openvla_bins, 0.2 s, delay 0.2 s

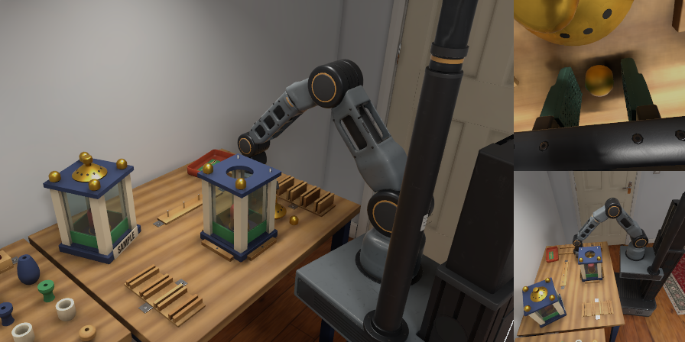R -14 84 1347, -3 88 47, -69 33 -65, 42. Base. Camera 1516, 2 -88 -48

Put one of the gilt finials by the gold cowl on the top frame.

128 128 128 128 128 128 6 128 128 128
